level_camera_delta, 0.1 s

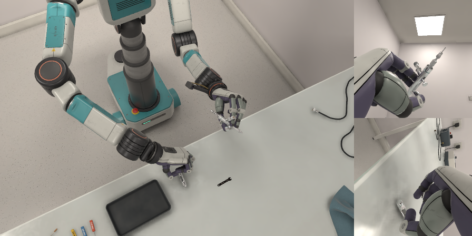R 5 1005 321, 27 83 -48, 89 -2 45, 7, tips 17 29 104, 18 66 105, 6 36 86, -9 31 78, -18 32 70. L 143 847 419, 0 12 -99, -56 82 10, 21, tips 15 -29 122, 23 -65 122, 7 -66 123, -8 -29 64, -17 -31 56. Camera 1928, -1 89 46, 100 1 0

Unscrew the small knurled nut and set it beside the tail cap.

R498484503502501489498t500501499i500497499m500500499r500500499l500500500 L500500500500500500485t503476491i499509497m499511496r500500499l501500501
